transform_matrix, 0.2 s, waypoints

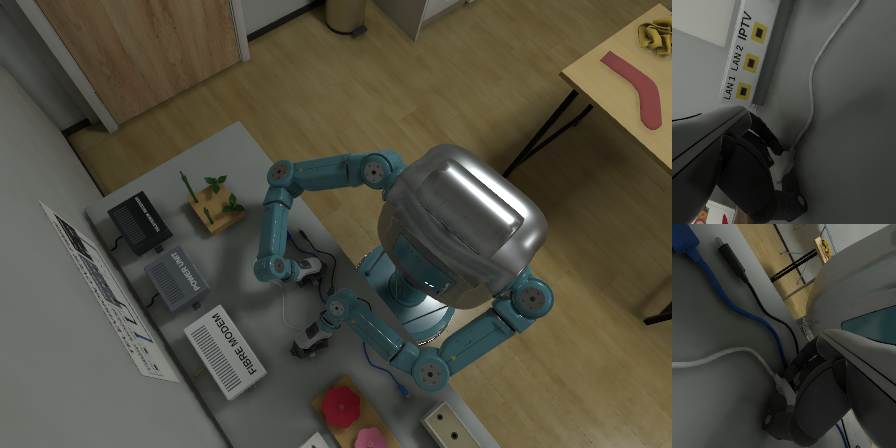R 368 -213 798, 5 31 -95, -97 24 3, 10, tips 17 29 106, 18 65 108, 6 44 74. L 523 -63 798, 20 38 -91, -92 39 -4, 16, tips 16 -25 106, 17 -69 108, 6 -44 74. Base. Camera 641 37 2182, -31 -22 -93, -70 72 6
right matrix: -0.242 -0.969 0.047 0.368 -0.919 0.244 0.309 -0.213 -0.311 0.032 -0.950 0.798; gripper: 0.010; thumb: 0.017 0.029 0.106; index: 0.018 0.065 0.108; middle: 0.006 0.044 0.074
left matrix: -0.338 -0.920 0.197 0.523 -0.841 0.389 0.376 -0.063 -0.422 -0.039 -0.906 0.798; gripper: 0.016; thumb: 0.016 -0.025 0.106; index: 0.017 -0.069 0.108; middle: 0.006 -0.044 0.074
base: 0.000 0.000 0.000

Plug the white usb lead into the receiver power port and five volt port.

right matrix: -0.242 -0.969 0.046 0.368 -0.919 0.244 0.309 -0.213 -0.311 0.032 -0.950 0.796; gripper: 0.009; thumb: 0.017 0.031 0.106; index: 0.018 0.062 0.108; middle: 0.006 0.043 0.074
left matrix: -0.338 -0.921 0.196 0.522 -0.841 0.389 0.376 -0.064 -0.422 -0.038 -0.906 0.797; gripper: 0.014; thumb: 0.018 -0.027 0.106; index: 0.017 -0.066 0.108; middle: 0.006 -0.043 0.074
